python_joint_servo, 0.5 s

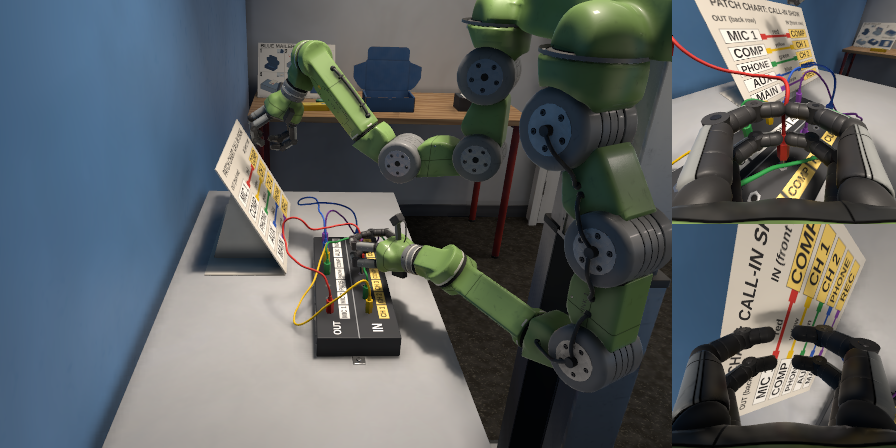R joints 27 -2 67 71 52 -135 -171, 550 -431 259, 46 -21 -87, -87 -31 -38, 15, tips 18 -16 130, 18 16 131, -18 16 130, -18 -16 131. L joints -62 -37 22 108 -41 -20 142, 332 -167 116, 64 -75 -16, -76 -65 0, 0, tips 18 7 131, 18 -7 131, -18 -8 130, -18 9 130. Torso joints 700. Base. Camera 452 921 678, -6 -90 -43, -100 5 3
right.servo_j([0.471, -0.028, 1.166, 1.247, 0.905, -2.364, -2.992])
right.gripper.move(0.015)
right.move_thumb(0.018, -0.016, 0.130)
right.move_index(0.018, 0.016, 0.131)
right.move_middle(-0.018, 0.016, 0.130)
right.move_ring(-0.018, -0.016, 0.131)
left.servo_j([-1.090, -0.640, 0.380, 1.877, -0.717, -0.352, 2.478])
left.gripper.move(0.000)
left.move_thumb(0.018, 0.007, 0.131)
left.move_index(0.018, -0.007, 0.131)
left.move_middle(-0.018, -0.008, 0.130)
left.move_ring(-0.018, 0.009, 0.130)
torso.move(0.700)
base.move(0.000, 0.000, 0.000)

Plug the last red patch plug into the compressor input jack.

right.servo_j([0.471, -0.026, 1.165, 1.245, 0.905, -2.364, -2.992])
right.move_index(0.018, 0.015, 0.130)
right.move_middle(-0.018, 0.016, 0.131)
left.servo_j([-1.080, -0.732, 0.593, 1.818, -0.266, -0.590, 2.165])
left.move_thumb(0.018, -0.002, 0.124)
left.move_index(0.018, 0.009, 0.120)
left.move_middle(-0.018, 0.005, 0.121)
left.move_ring(-0.018, -0.005, 0.121)
